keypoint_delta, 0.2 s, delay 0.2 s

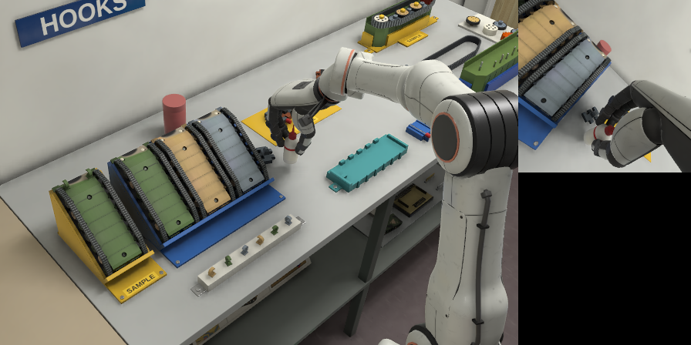R 125 870 1073, 10 99 10, -70 0 71, 26, tips 22 43 177, 34 90 178, 9 91 177, -14 59 80, -31 59 73. Camera 1773, 4 67 74, 100 -6 0

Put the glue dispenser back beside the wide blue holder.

R476413515463502483486503464t501512497i499494498m500495498r500502499l501500500
